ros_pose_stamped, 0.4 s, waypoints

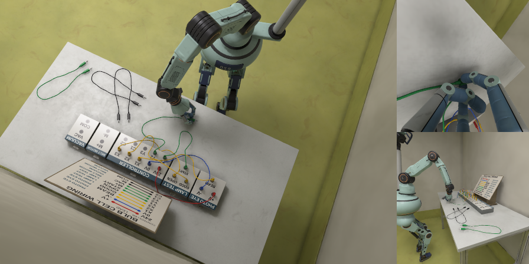R 369 -173 10, 19 53 -83, 31 76 56, 19, tips 0 28 100, 6 1 141, -16 10 147. Base. Camera 933 -253 1531, -31 8 -95, -9 99 11
pose: {position: {x: 0.3691, y: -0.1730, z: 0.0100}, orientation: {x: 0.179, y: 0.938, z: 0.292, w: 0.045}}
gripper: {position: 0.0192}
thumb: {thumb_x: 0.0000, thumb_y: 0.0280, thumb_z: 0.0997}
index: {index_x: 0.0062, index_y: 0.0009, index_z: 0.1406}
middle: {middle_x: -0.0158, middle_y: 0.0096, middle_z: 0.1468}
base: {forward: 0.0000, left: 0.0000, turn_left: 0.000}

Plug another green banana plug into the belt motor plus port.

pose: {position: {x: 0.3692, y: -0.1732, z: 0.0444}, orientation: {x: 0.180, y: 0.938, z: 0.292, w: 0.044}}
gripper: {position: 0.0042}
thumb: {thumb_x: 0.0000, thumb_y: 0.0280, thumb_z: 0.1001}
index: {index_x: 0.0011, index_y: 0.0046, index_z: 0.1391}
middle: {middle_x: -0.0104, middle_y: 0.0042, middle_z: 0.1437}
